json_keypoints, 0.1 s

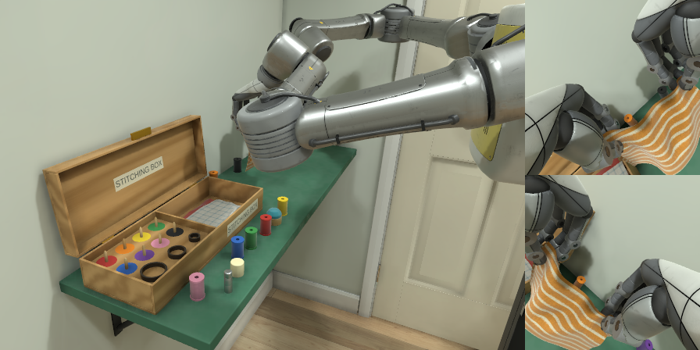R 621 -252 208, 0 2 -100, 100 8 0, 0, tips 18 46 133, 25 59 136, 6 58 135, -11 54 132. L 635 -121 208, -1 -2 -100, -96 29 1, 0, tips 18 -48 132, 26 -63 135, 6 -62 134, -11 -58 131. Base. Camera 297 808 498, 29 -87 -39, -95 -32 3
{"right": {"points": [621.2, -253.8, 328.3, 611.4, -252.4, 208.3, 631.3, -250.7, 208.3], "thumb": [17.9, 46.0, 133.2], "index": [24.6, 59.4, 135.7], "middle": [6.1, 58.5, 134.9], "ring": [-11.2, 53.7, 131.6]}, "left": {"points": [636.1, -119.3, 328.2, 625.3, -118.2, 208.3, 644.4, -124.1, 208.2], "thumb": [18.4, -48.3, 131.7], "index": [25.7, -62.7, 134.9], "middle": [6.4, -61.7, 133.9], "ring": [-11.5, -58.2, 131.4]}, "base": [0.0, 0.0, 0.000]}

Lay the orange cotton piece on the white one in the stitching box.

{"right": {"points": [625.2, -225.4, 330.1, 615.4, -223.9, 210.0, 635.6, -222.3, 210.1], "thumb": [18.9, 61.8, 127.0], "index": [22.5, 47.9, 131.4], "middle": [5.9, 54.5, 132.7], "ring": [-11.2, 53.6, 131.6]}, "left": {"points": [640.0, -91.8, 330.1, 628.8, -90.5, 210.2, 647.9, -96.4, 210.0], "thumb": [18.3, -60.0, 126.6], "index": [23.1, -52.3, 130.9], "middle": [6.2, -59.2, 132.5], "ring": [-11.5, -58.1, 131.4]}, "base": [-0.1, 0.0, 0.000]}
